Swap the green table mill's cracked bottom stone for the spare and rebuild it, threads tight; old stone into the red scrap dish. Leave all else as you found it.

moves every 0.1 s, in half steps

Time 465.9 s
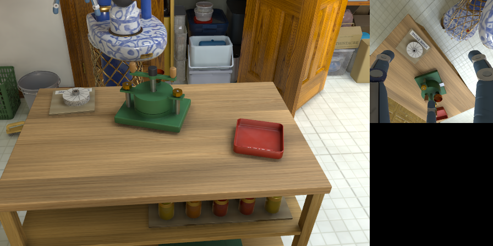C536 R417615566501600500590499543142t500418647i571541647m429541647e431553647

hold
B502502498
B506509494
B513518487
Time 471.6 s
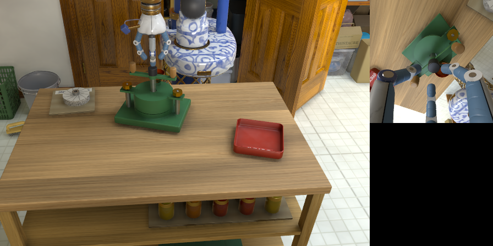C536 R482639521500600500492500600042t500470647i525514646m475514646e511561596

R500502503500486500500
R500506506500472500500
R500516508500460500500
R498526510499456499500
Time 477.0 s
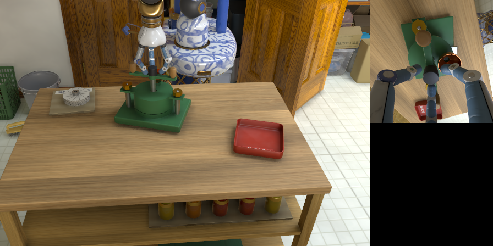C536 R481650523501600500584499554041t500471646i524514647m475515646e487564601

R500498500500618500500i501500500
R501500501500618500500
R500500500500618500500
R500498500500618500500
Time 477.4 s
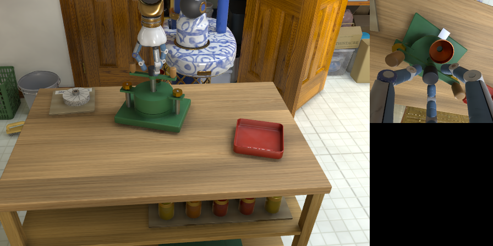C536 R482650523501600500596499470042t500471646i525514647m475515646e492562600

R500498500500618500500
R500500500499618501500e513498499
R500500500500618500500
R499498501500616500500
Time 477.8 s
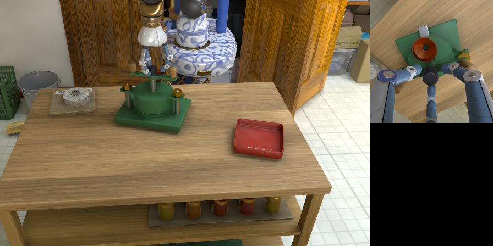C536 R481650523501600500539500408042t500471646i525514647m475515646e495562600

R500498500500618500500
R500500500500618500500
R500500500500618500500
R500500500500618500500
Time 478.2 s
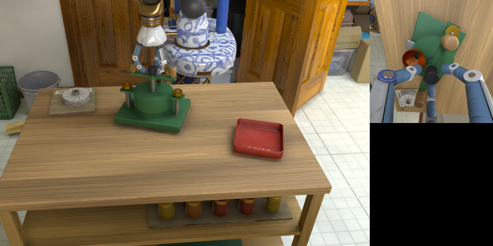C536 R481649523501600500455500411042t500471646i525514647m475515646e499561599

R501500501500618500500
R500500500500618500500
R500498500500616500500
R500498500500616500500
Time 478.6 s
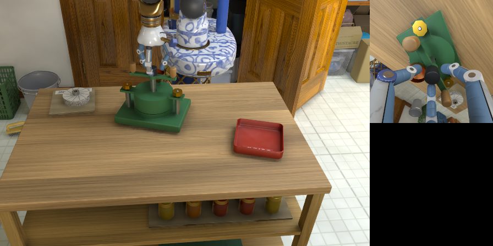C536 R481649523501600500403501477042t500471646i525514647m475515646e503561598

R500500500500618500500
R500500500500620500500t500502500i497499500m502499500
R500500500500620500500t500504500i495498500m504497500
R501500501500614500500
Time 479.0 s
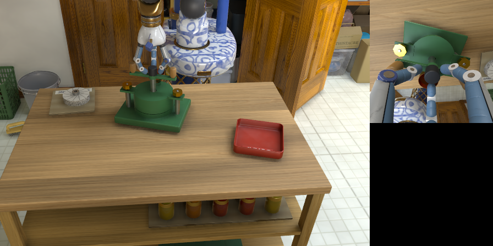C536 R481649523501600500420501560038t500473646i523514647m476514647e507561597

R500500500500596500500t500504500i495497500m504497500
R500500500500572500500t500504500i495497500m504498500
R500500500500538500500t500504500m504498500
R501500501500514500500t500504500i500500499m504498500
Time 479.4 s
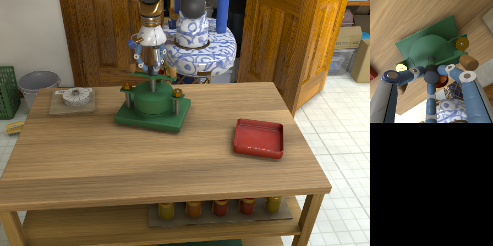C536 R481650523501600500462501593028t500478646i520511647m481511647e509561596

Rt500504500m504498500
Rt500499500m504498500
R500498500500494500500m504497500
R500498500500466500500t500505498i492497497m506497497
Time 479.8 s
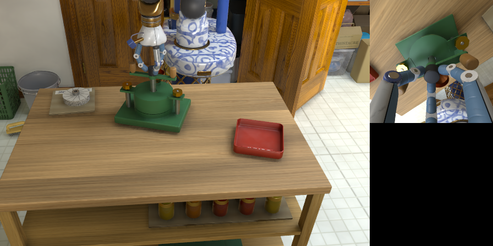C536 R481649523501600500462501593027t500478647i521511647m484509647e509561596

R500500500500432500500t500511496i487494495m511494494
R500500500500404500500i488493495
R500498500500390500500t500509496i488491494m513495493e478498506
R500498500500384500500t500510496i487489493m515494492
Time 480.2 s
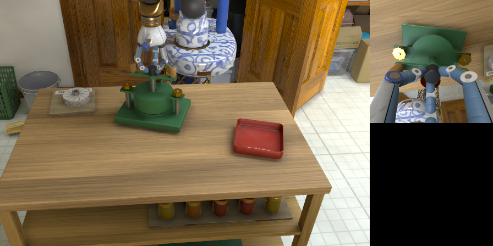C536 R482650523501600500415501552023t500481646i518513646m484507646e506561597

R499498499499382501500t500511495i486487492m517494491
R499498499499382501500t500512495i484486491m518493490
R501498499500382500500m519494490
R501498499500382500500
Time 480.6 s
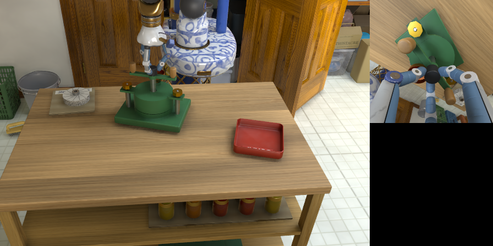C536 R481650523500600500405500468022t500481646i518512646m484507646e503561598

R503498497500380500500
R503498497500382500500
R503498497500382500500i485486491m518495491
R504498499500382500500e477502505
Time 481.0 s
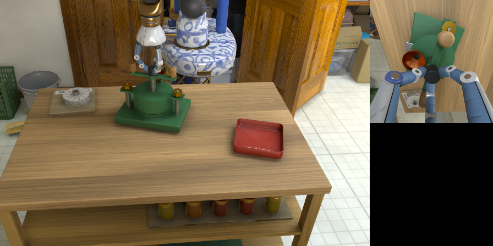C536 R481649523500600500464500407022t500481646i518512646m484507646e500561599

R504498499501382499500
R504498499501382499500i486485491m519495490
R506500500500380500500
R507500502500380500500m520496490
